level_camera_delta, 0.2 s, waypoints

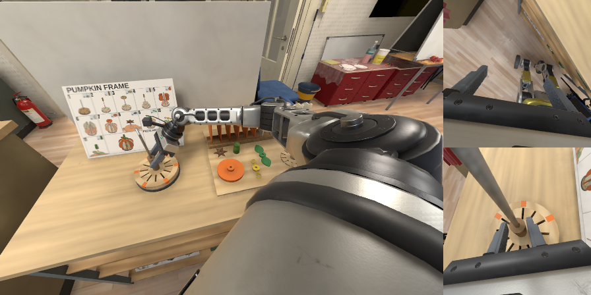R -257 423 353, -62 71 -33, -47 0 88, 36. L -345 203 -105, 0 100 0, 67 0 74, 110. Base. Head -48 45. Camera 505, 0 71 71, 100 0 0

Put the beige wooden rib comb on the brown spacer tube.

R514476508500500500500 L500500500 B500500500
